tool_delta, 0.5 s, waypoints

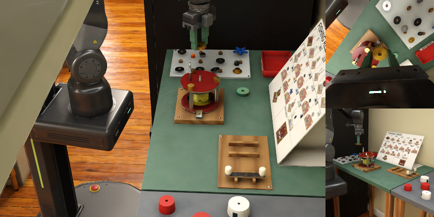R 86 856 1565, 0 100 0, 71 0 71, 41. Base. Camera 1041, -2 58 81, 100 4 0

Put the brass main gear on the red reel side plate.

R459407494500500496490 B500500500
